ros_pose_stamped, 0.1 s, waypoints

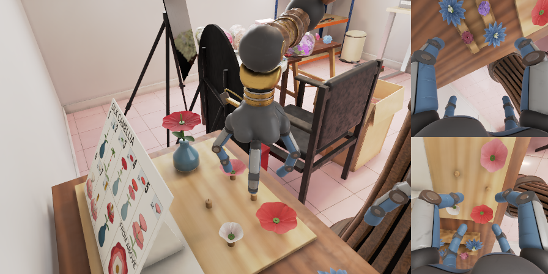R 522 -344 161, 0 0 -100, -59 81 0, 102, tips 0 -61 179, 60 0 179, 0 60 179, -61 0 179. L 582 28 260, 0 0 -100, 0 -100 0, 195, tips 0 110 179, 110 0 179, 0 -110 179, -110 0 179. Camera 939 -42 601, -55 -62 -56, -72 69 -5
right_pose: {position: {x: 0.5221, y: -0.3437, z: 0.1614}, orientation: {x: 0.308, y: -0.951, z: 0.002, w: 0.002}}
right_gripper: {position: 0.1017}
right_thumb: {thumb_x: 0.0000, thumb_y: -0.0609, thumb_z: 0.1789}
right_index: {index_x: 0.0604, index_y: -0.0001, index_z: 0.1788}
right_middle: {middle_x: 0.0002, middle_y: 0.0604, middle_z: 0.1787}
right_ring: {ring_x: -0.0607, ring_y: -0.0003, ring_z: 0.1788}
left_pose: {position: {x: 0.5821, y: 0.0284, z: 0.2605}, orientation: {x: -1.000, y: 0.000, z: 0.001, w: 0.001}}
left_gripper: {position: 0.1954}
left_thumb: {thumb_x: 0.0000, thumb_y: 0.1097, thumb_z: 0.1789}
left_index: {index_x: 0.1098, index_y: 0.0000, index_z: 0.1788}
left_middle: {middle_x: 0.0000, middle_y: -0.1098, middle_z: 0.1788}
left_ring: {ring_x: -0.1098, ring_y: 0.0000, ring_z: 0.1788}

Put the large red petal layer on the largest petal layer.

right_pose: {position: {x: 0.5223, y: -0.3001, z: 0.1362}, orientation: {x: 0.302, y: -0.953, z: -0.002, w: -0.002}}
right_gripper: {position: 0.1024}
right_thumb: {thumb_x: 0.0000, thumb_y: -0.0606, thumb_z: 0.1789}
right_index: {index_x: 0.0614, index_y: -0.0001, index_z: 0.1788}
right_middle: {middle_x: 0.0003, middle_y: 0.0612, middle_z: 0.1787}
right_ring: {ring_x: -0.0604, ring_y: -0.0003, ring_z: 0.1787}
left_pose: {position: {x: 0.5821, y: 0.0277, z: 0.2610}, orientation: {x: -1.000, y: 0.000, z: 0.000, w: 0.001}}
